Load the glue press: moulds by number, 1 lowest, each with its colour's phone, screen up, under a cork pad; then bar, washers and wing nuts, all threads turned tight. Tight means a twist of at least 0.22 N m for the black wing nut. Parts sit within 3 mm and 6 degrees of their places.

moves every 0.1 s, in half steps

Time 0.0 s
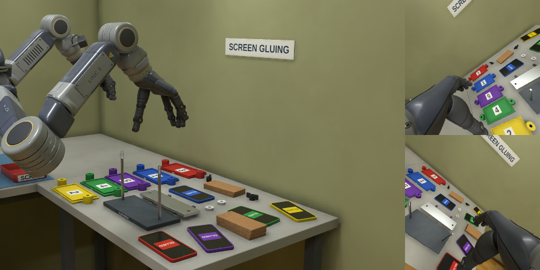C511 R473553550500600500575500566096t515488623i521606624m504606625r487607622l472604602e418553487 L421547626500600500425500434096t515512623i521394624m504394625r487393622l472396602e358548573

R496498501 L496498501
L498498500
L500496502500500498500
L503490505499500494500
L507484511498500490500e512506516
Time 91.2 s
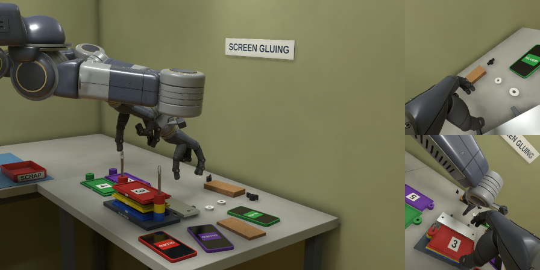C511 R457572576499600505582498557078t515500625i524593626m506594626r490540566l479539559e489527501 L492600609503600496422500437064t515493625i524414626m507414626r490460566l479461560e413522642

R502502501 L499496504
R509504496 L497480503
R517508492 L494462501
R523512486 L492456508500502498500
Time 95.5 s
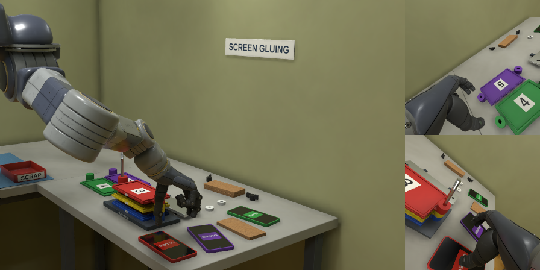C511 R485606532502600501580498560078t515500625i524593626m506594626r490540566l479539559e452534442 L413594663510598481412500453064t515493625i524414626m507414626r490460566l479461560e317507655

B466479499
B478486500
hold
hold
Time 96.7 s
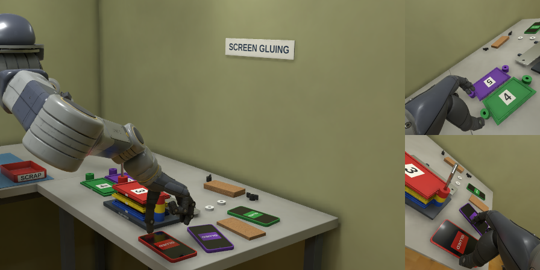C511 R482606524502600501580498560078t515500625i524593626m506594626r490540566l479539559e448535432 L410595655510598481412500453064t515493625i524414626m507414626r490460566l479461560e313507644

R496514501 L495514497
R496528501 L495528495
R498528499 L495530497
R497520497 L498520499
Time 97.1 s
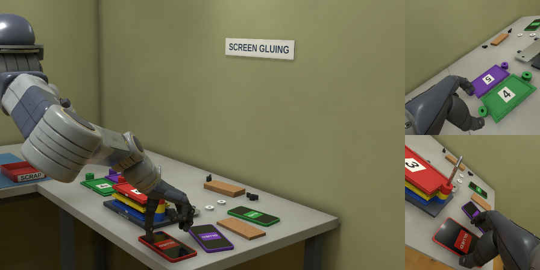C511 R481611524502600501580498560078t515500625i524593626m506594626r490540566l479539559e447539432 L410600655510598482412500453064t515493625i524414626m507414626r490460566l479461560e314510645

R497510497 L498510499
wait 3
R500500498
hold
hold
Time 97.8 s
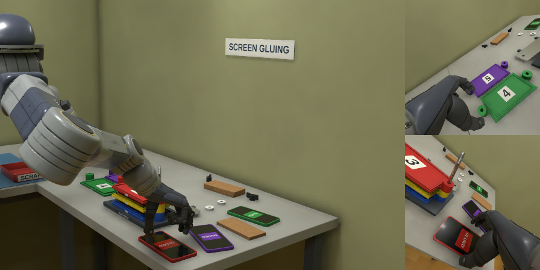C511 R481612524502600501580498560078t515500625i524593626m506594626r490540566l479539559e447540432 L410601655510598482412500453064t515493625i524414626m507414626r490460566l479461560e314511645

hold
R498518499500500502500
R498536499
R500538500
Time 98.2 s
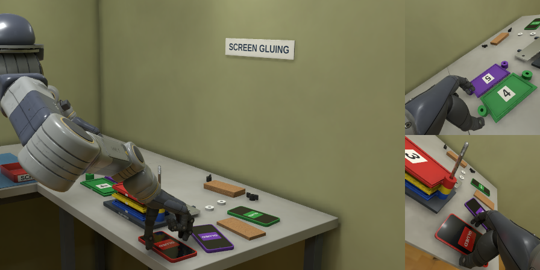C511 R481617524501600501580499560078t515500625i524593626m506594626r490540566l479539559e446542433 L410601655510598482412500453064t515493625i524414626m507414626r490460566l479461560e314511645

R500532500t500503500i500497500m500496500
R498520499t500504500i500496500m500495500
R497522497i500496500m500495500
Rt501506500i500496500
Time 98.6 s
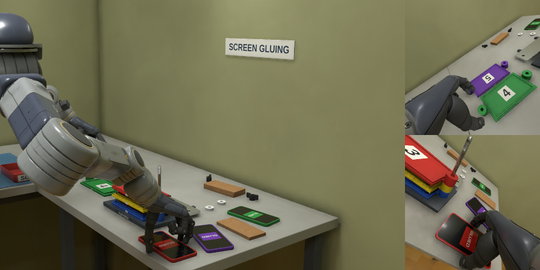C511 R481618524501600501580499560077t514498624i523589626m506592625r490540566l479539559e446544433 L409601655510598482412500453064t515493625i524414626m507414626r490460566l479461560e314511645

Ri500496500
Rt501508501i500495500m501495501
hold
Ri500495500
Ri500495500
R497520495i500499500
R497518495m501499501
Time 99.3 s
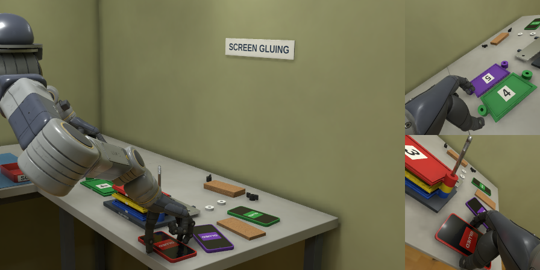C511 R482618524501600501580498560076t514498624i524587625m506592625r490540566l479539559e446545433 L409601655510598482412500453064t515493625i524414626m507414626r490460566l479461560e314511645

R497516495t501505501i500499500
R497512495t501509501i500496500m501496500r500500499l500501499
R497508495t501514501i500494500m500494500r500500497l500500498
R497506497t501515501i500493500m500493500l501500497
R499504496t501515501m500494500r500500497l501500497
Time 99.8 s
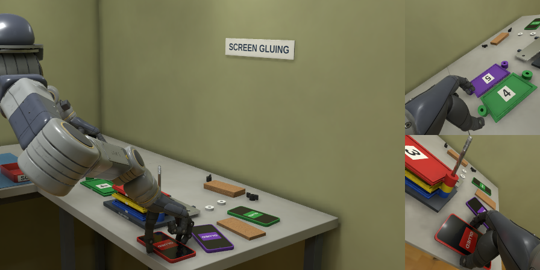C511 R481618524500600501580499560070t514501624i524585625m506588625r490540563l479539557e446544433 L409601655510598482412500453064t515493625i524414626m507414626r490460566l479461560e314511645

R499502496t502514500i499493500m500496500r500500497
R499498496t501514500i499492500l501500498
R501492498m500497500r500500497l500500498
R500482498e508482498
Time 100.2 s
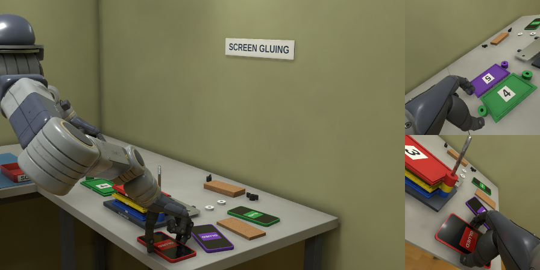C511 R481618524500600501580499560067t514504624i524586625m506587625r490540560l479539555e446544433 L410601655510598482412500453064t515493625i524414626m507414626r490460566l479461560e314511645

R498472499t501512500i499490500r500501497l500500498e508478498
R498466500e508476498
R498466500
R498478500r500501498l500501499
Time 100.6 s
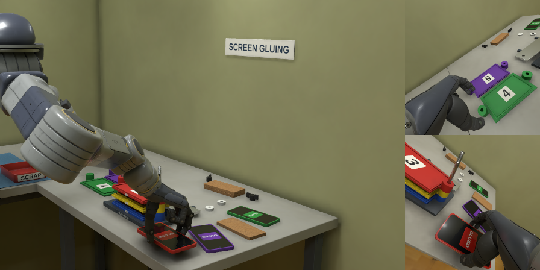C511 R481611524501600501580499560067t514504624i524586626m506587625r490541558l479539553e447539432 L409600655510598482412500453064t515493625i524414626m507414626r490460566l479461560e314511645

hold
R500498498
Rr499501499l500501499
hold
hold
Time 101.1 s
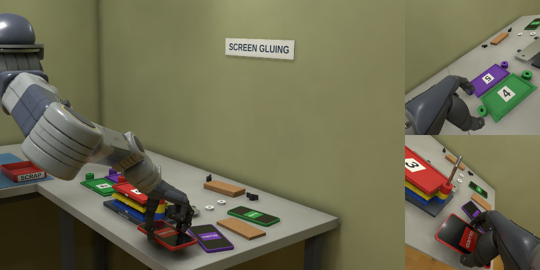C511 R481610524501600501580499560067t514504624i524586626m506587625r490542556l478541551e448538432 L410601655510598482412500453064t515493625i524414626m507414626r490460566l479461560e314511645

R511486510
R526474523
R544462539
R556454552
